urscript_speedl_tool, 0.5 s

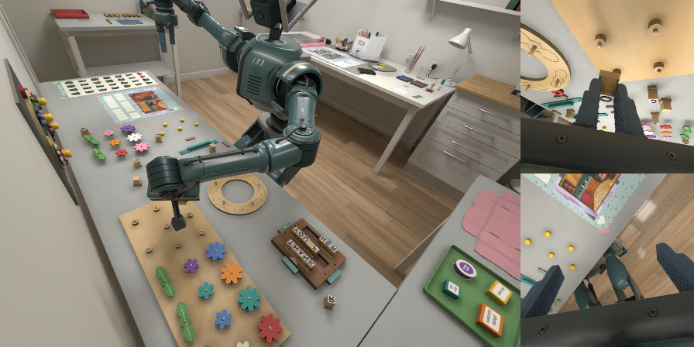R -350 316 1112, 0 100 1, 1 -1 100, 110. L -153 508 442, -6 86 51, -99 0 -11, 17. Base. Camera 598, 9 66 74, 99 -13 0

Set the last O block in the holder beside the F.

speedl(in_tool([0.000, 0.000, 0.000, 0.00, 0.00, 0.00]), a=5) # right
rq_move(0) # right
speedl(in_tool([0.000, 0.000, 0.000, 0.00, 0.00, 0.00]), a=5) # left
rq_move(232) # left
set_base([-0.005, 0.085, 0.519])
